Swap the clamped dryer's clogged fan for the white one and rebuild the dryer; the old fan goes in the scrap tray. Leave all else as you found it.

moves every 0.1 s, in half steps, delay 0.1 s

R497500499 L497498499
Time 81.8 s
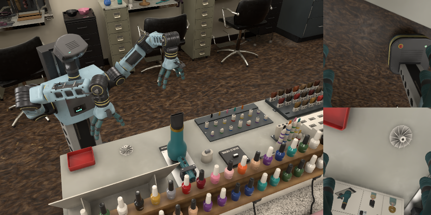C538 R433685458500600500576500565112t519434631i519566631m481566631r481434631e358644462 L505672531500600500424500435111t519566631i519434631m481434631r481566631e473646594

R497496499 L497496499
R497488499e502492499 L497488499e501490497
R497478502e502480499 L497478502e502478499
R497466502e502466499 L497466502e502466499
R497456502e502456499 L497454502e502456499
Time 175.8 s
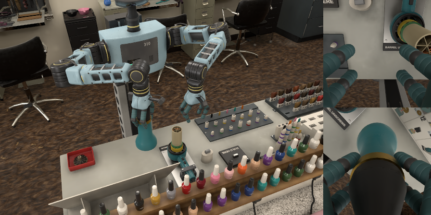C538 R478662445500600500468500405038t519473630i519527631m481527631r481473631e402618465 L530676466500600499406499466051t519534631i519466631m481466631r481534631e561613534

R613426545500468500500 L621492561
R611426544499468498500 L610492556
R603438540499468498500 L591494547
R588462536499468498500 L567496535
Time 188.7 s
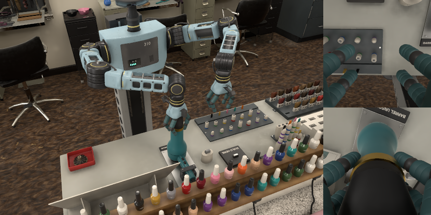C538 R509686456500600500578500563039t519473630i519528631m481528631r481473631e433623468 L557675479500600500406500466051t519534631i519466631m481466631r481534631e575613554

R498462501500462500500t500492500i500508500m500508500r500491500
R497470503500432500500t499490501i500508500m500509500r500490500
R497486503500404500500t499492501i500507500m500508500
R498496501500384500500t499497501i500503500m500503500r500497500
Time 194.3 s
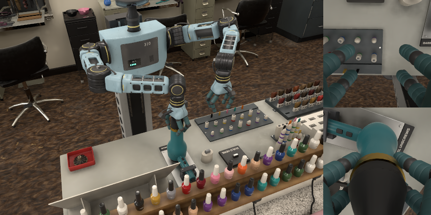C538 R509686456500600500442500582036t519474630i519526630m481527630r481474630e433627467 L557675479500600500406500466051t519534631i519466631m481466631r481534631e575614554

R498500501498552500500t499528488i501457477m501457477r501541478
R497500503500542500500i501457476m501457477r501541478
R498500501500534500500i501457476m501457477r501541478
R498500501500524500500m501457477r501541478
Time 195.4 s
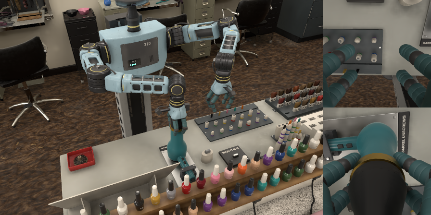C538 R509686456500600500473500596036t518474630i519526630m481527630r481474630e433627467 L557675479500600500406500466051t519534631i519466631m481466631r481534631e575614554

R498494501t500496500i500504500m500504500r500496500
R498482501t500490500i500510500m500510500r500490500
R498464501t500487500i500513500m500512500r500487500e499478504
R498436501t500491500m500509500
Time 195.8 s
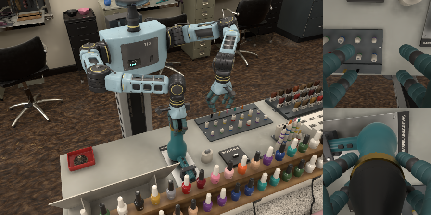C538 R509686456500600500475500597046t518468630i519531631m481532631r481469630e432627467 L557675479500600500406500466051t519534631i519466631m481466631r481534631e575614554

R497410503t500496500i500505500m500504500r500495500
R495388503
R489382501t500500501
R467394498
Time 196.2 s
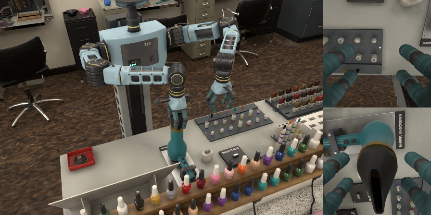C538 R508672456500600500476500597065t518460630i519541631m481540631r481460630e432620468 L557675479500600500406500466051t519534631i519466631m481466631r481534631e575614554

R442416494
R410448488
R387472482
R371490480
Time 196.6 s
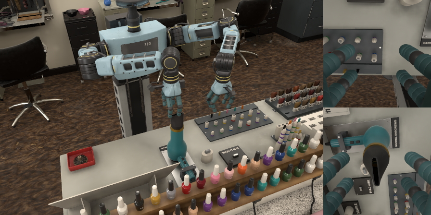C538 R499657455500600500476501597065t518460631i519540631m481540631r481460631e421613467 L557675479500600500406500466051t519534631i519466631m481466631r481534631e575614554

R367498481
R367500481
R370500482
R382500485
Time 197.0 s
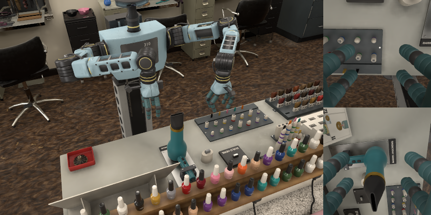C538 R480656451501600499476501597065t518460631i519540631m481540631r481460631e405614466 L557675479500600500406500466051t519534631i519466631m481466631r481534631e575614554

R398500487
R422502491
R444502494
R467502498
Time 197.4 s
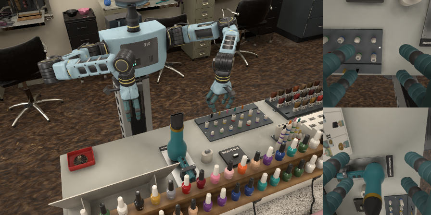C538 R461656449501600500476500597065t518460631i519540631m481540631r481460631e387617468 L557675479500600500406500466051t519534631i519466631m481466631r481534631e575614554

R485500500
hold
hold
hold
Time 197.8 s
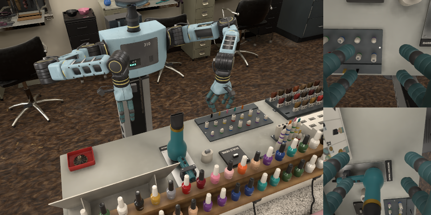C538 R458656448500600500476500597065t518460631i519540631m481540631r481460631e386618469 L557675479500600500406500466051t519534631i519466631m481466631r481534631e575614554

hold
hold
R501500502
hold
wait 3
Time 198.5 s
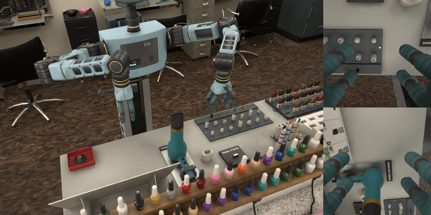C538 R458656448500600500476500597065t518460631i519540631m481540631r481460631e386618469 L557675479500600500406500466051t519534631i519466631m481466631r481534631e575614554

hold
hold
hold
hold
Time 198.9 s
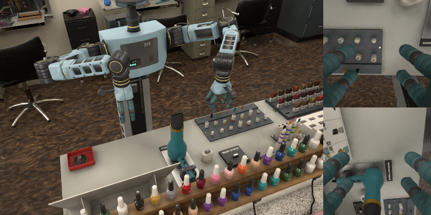C538 R458656448500600500476500597065t518460631i519540631m481540631r481460631e386618469 L557675479500600500406500466051t519534631i519466631m481466631r481534631e575614554

hold
hold
hold
hold
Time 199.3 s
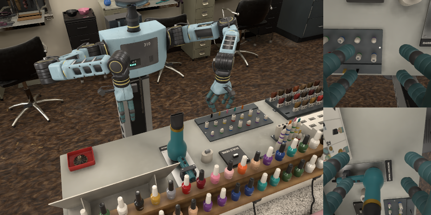C538 R458656448500600500476500597065t518460631i519540631m481540631r481460631e386618469 L557675479500600500406500466051t519534631i519466631m481466631r481534631e575614554

done
